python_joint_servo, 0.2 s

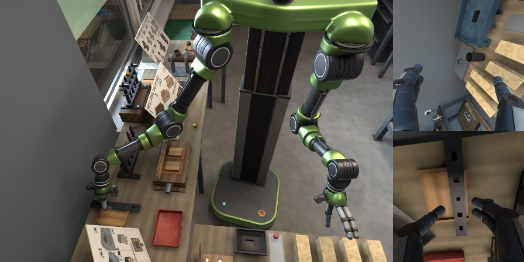R joints 45 32 54 35 -65 116, 549 -616 76, -1 0 -100, -99 -17 1, 49, tips 0 -34 145, 12 33 147, -12 32 147. L joints 21 -15 131 4 -100 3, 469 357 225, 78 28 -56, -50 -27 -83, 126, tips 0 75 145, 12 -74 147, -12 -74 147. Torso joints 722. Base. Camera 915 0 1214, -60 -23 -77, -29 96 -6
right.servo_j([0.793, 0.558, 0.935, 0.614, -1.130, 2.017])
right.gripper.move(0.049)
right.move_thumb(0.000, -0.034, 0.145)
right.move_index(0.012, 0.033, 0.147)
right.move_middle(-0.012, 0.032, 0.147)
left.servo_j([0.363, -0.257, 2.284, 0.062, -1.746, 0.056])
left.gripper.move(0.126)
left.move_thumb(0.000, 0.075, 0.145)
left.move_index(0.012, -0.074, 0.147)
left.move_middle(-0.012, -0.074, 0.147)
torso.move(0.722)
base.move(0.000, 0.000, 0.000)

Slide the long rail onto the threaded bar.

right.servo_j([0.792, 0.582, 0.825, 0.638, -1.058, 1.965])
right.gripper.move(0.050)
right.move_index(0.012, 0.032, 0.147)
